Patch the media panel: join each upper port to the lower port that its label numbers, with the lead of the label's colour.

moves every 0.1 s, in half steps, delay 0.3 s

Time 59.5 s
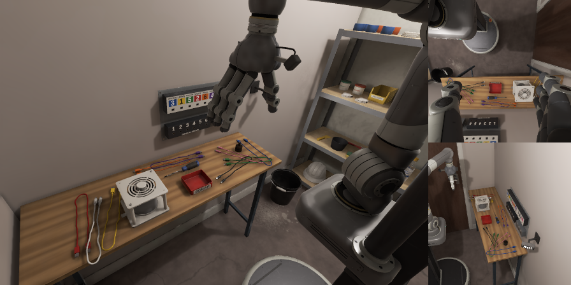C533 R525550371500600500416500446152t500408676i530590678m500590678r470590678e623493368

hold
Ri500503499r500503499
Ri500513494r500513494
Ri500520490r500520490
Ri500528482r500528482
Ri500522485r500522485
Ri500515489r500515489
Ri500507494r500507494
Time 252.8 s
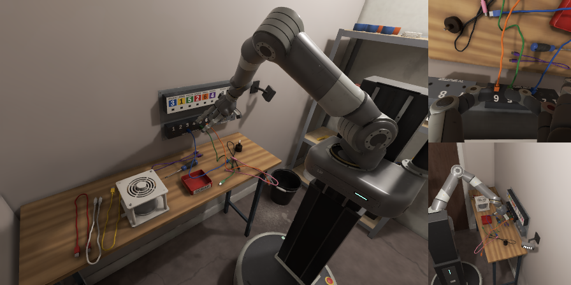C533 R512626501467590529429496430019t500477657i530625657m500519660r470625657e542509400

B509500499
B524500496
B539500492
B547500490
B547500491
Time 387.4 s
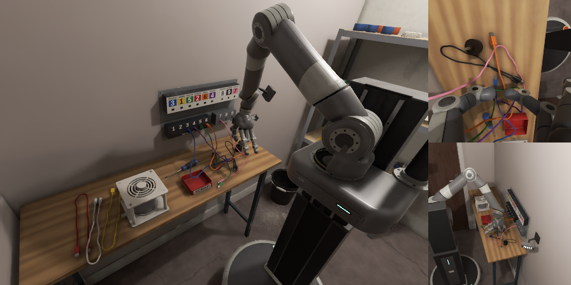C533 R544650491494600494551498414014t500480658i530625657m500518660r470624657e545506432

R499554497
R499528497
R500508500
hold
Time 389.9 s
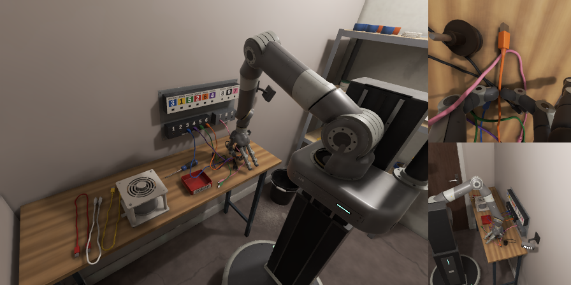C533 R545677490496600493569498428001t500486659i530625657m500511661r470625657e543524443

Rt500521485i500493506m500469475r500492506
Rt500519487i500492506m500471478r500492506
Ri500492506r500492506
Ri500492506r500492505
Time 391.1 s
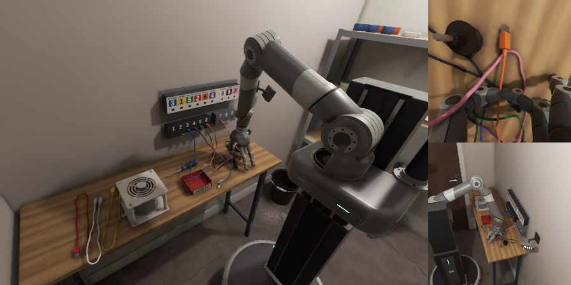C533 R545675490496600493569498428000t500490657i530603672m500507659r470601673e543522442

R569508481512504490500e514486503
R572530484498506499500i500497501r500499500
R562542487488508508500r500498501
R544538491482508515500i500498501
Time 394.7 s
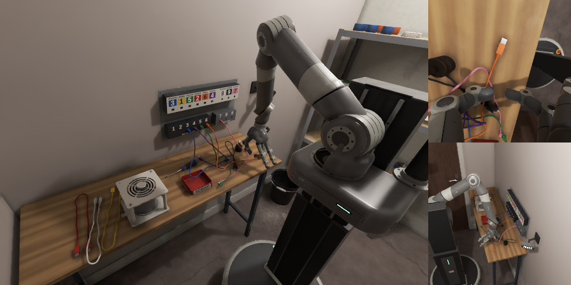C533 R567667485496600494564498423020t500477658i530625657m500520660r470625657e550513442

Re446538474
Re450542475
Re450546473
Re451550471
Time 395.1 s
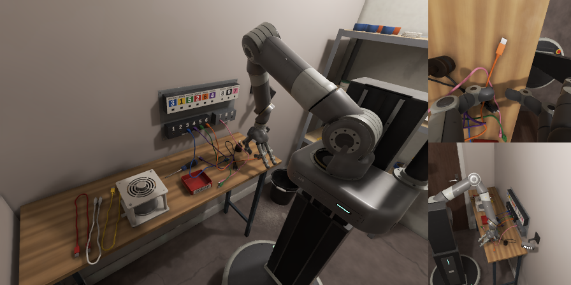C533 R567667485496600494564498423020t500477658i530625657m500520660r470625657e539520437

Re455554473
Re457556471
Re471542481
hold
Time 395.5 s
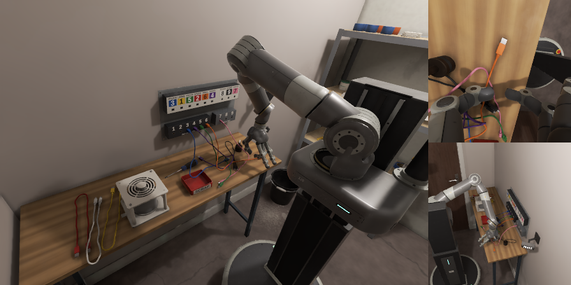C533 R567667485496600494564498423020t500477658i530625657m500520660r470625657e527530431

hold
hold
hold
R503498503507508492500
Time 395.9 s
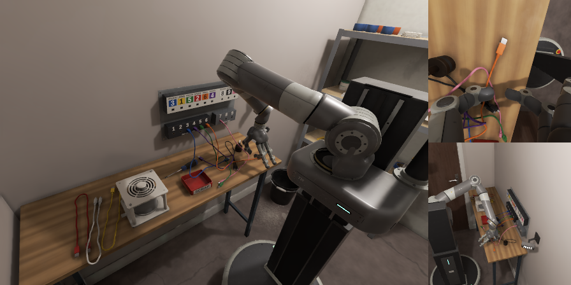C533 R567667485496600494564498423020t500477658i530625657m500520660r470625657e521538427

R510496508514516484500
R517496513519526477500
R525494520521534472500
R534492530517542472500
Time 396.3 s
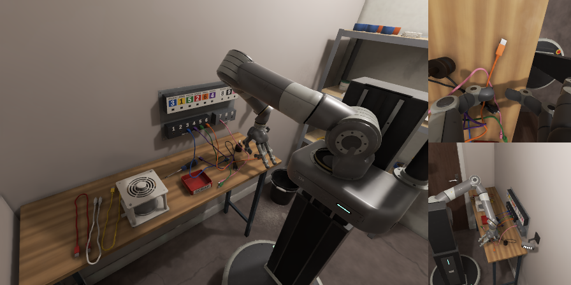C533 R567667485498600496562498422020t500477658i530625657m500520660r470625657e520538425

R541488539513546475500
R540492536514538467500
R531500526515524461500
R512518513510510472500
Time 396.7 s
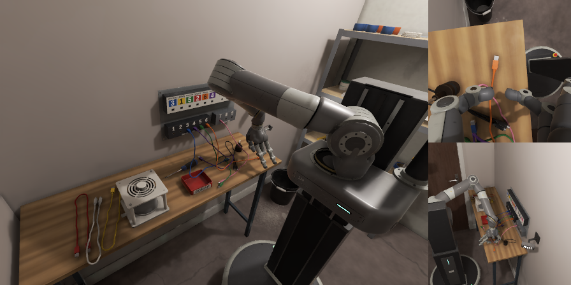C533 R573665490518598507540499408020t500477658i530625657m500520660r470625657e513544416

R502532505505504487500
R503526503
hold
hold
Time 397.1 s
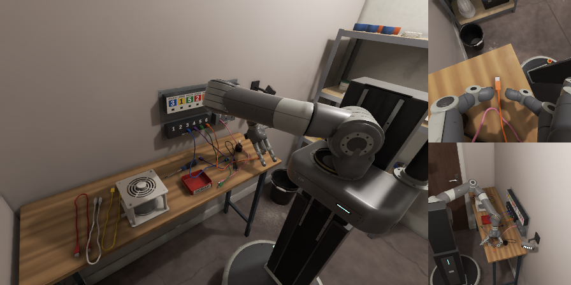C533 R580665496541591510521501402020t500477658i530625657m500520660r470625657e509559411

hold
R498520499498498493500
R496538499498498489500
R494542498499498491500
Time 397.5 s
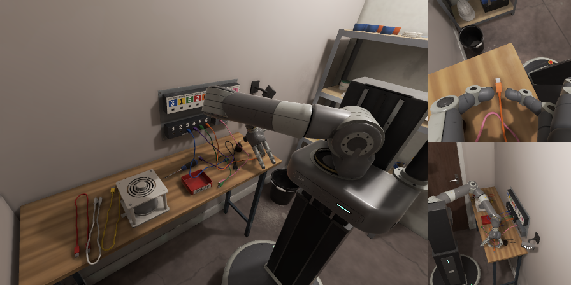C533 R580669496543590510520502402020t500477658i530625657m500520660r470625657e509562411

R496534499500500496500e501536496
R498530499e503530499
R498526499
R498514499
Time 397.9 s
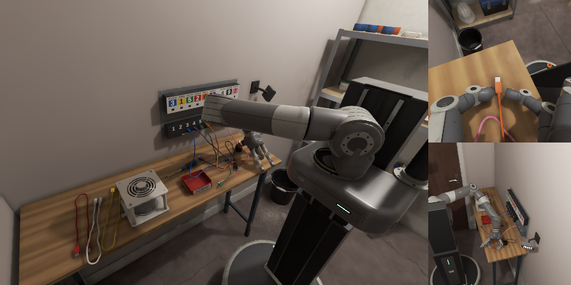C533 R580675496548587510521499402020t500477658i530625657m500520660r470625657e509569410

Rr500499501
Rr500499501
hold
Rt500504500m500496500r500499500
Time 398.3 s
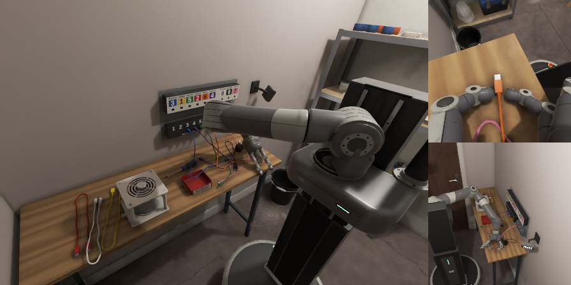C533 R579680496549587509521499402019t500478658i530625657m500520660r470625656e510574410

Rt500505500m500495500
Rm500495500
Rt500504500m500495500
Rt500502498i500499501m500494497
Rt500509494i500496503m500483490r500498502
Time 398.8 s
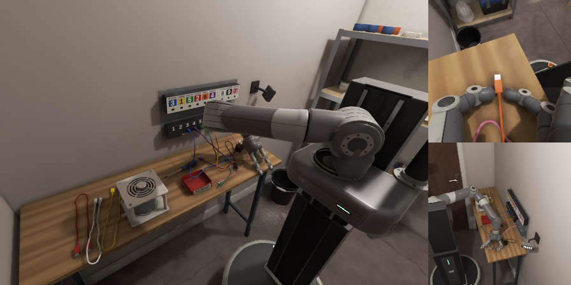C533 R579680496549587509521499402015t500480658i530625657m500518660r470624657e510574410

Rt500516489i500492506m500473481r500494505
Rt500519488i500492506m500472480r500490508
Rt500520487i500492506m500471480r500489509
Ri500492506r500488509
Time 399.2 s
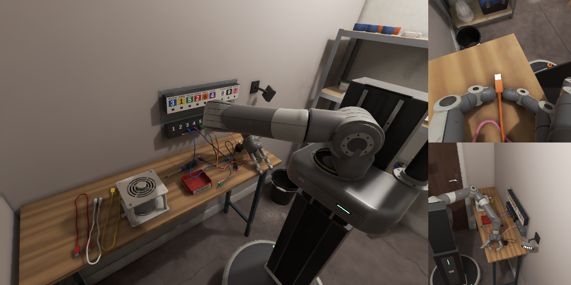C533 R579680495549587509521498402010t500481658i530624658m500515659r470623658e510573410

Ri500492505r500488509
Ri500492505
R500504506504500500500i500492505
R500502506i500492505
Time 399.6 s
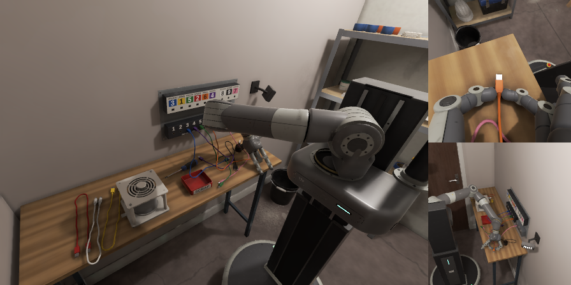C533 R579680495549587508521497402008t500482658i530614665m500514659r470620661e510573410

R500482506i500492505r500490508
R504460508506500500500i500491504
R509442505504498501500
R516432504501492503500t500519488i500495502m500472482
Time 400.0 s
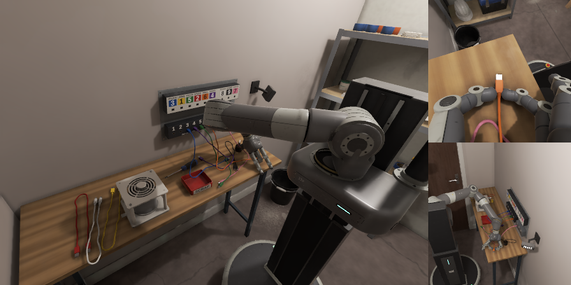C533 R580680495549587507522496402008t500482658i530604671m500514659r470617663e510573411

R527422508499484504500t500515491i500496502m500477487r500498501
R538416512493476506500t500517489i500498501m500475484
R542412513493468508500t500519487m500472481
R539410510495466509500t500520487i500501500m500471480r500497502
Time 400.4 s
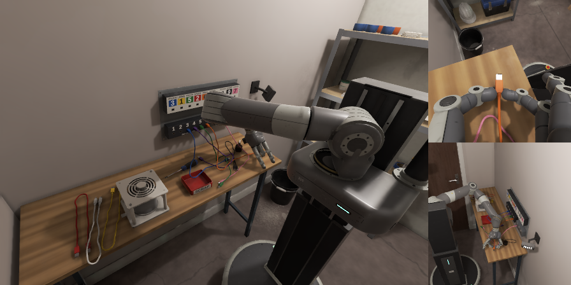C533 R581668496547588510525498403008t500482658i530595676m500514659r470608670e509565409

R535406509495466507500r500496502e516420508
R533404508495464507500r500497502e521422508
R527404508496462505500
R517404506498460506500r500498501
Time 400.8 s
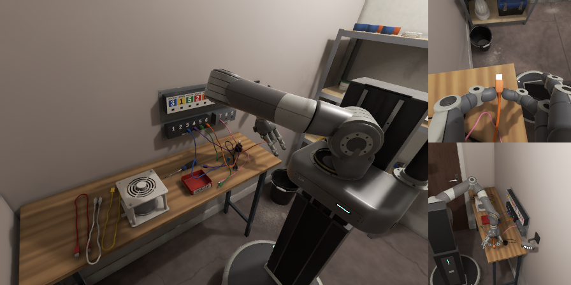C533 R590649499539591516546496411008t500483658i530594677m500514659r470606671e511547413

R489408500500456506500r500500499
R460416494502454505500
R436428487504456501500r500499500
R425438485504460501500r500495503
